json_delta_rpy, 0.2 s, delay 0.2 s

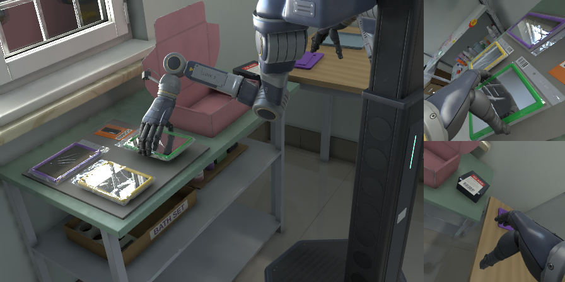R 342 -362 141, 0 0 -100, 100 0 0, 96, tips 15 -12 123, 21 106 124, 4 106 125, -13 107 122, -28 104 102. L 442 358 49, 0 0 -100, 23 -97 0, 96, tips 15 21 118, 21 -115 120, 4 -114 122, -12 -114 118, -28 -104 102. Base. Camera -588 1017 747, 66 -56 -51, -68 -73 -7

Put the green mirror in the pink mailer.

{"left": {"position": {"x": -4.0, "y": -0.6, "z": 4.0}, "rotation": {"roll": 0.0, "pitch": 0.1, "yaw": -1.5}, "thumb": {"thumb_x": -0.2, "thumb_y": -3.1, "thumb_z": 0.0}}}
